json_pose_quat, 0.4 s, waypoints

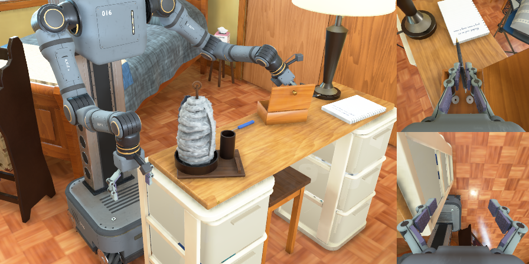R 531 -216 695, 0 0 -100, 0 -100 0, 106. L 530 559 794, 34 60 -72, 89 -45 4, 12. Camera 1394 -670 1462, -67 55 -51, 63 78 1
{"right": {"position": [0.531, -0.216, 0.695], "rotation": [0.001, 1.000, 0.000, -0.001], "gripper": 0.106}, "left": {"position": [0.530, 0.559, 0.794], "rotation": [0.178, -0.787, -0.491, -0.328], "gripper": 0.012}}

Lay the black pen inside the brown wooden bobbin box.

{"right": {"position": [0.531, -0.216, 0.696], "rotation": [0.001, 1.000, 0.000, 0.000]}, "left": {"position": [0.485, 0.467, 0.795], "rotation": [0.196, -0.791, -0.486, -0.317], "gripper": 0.000}}
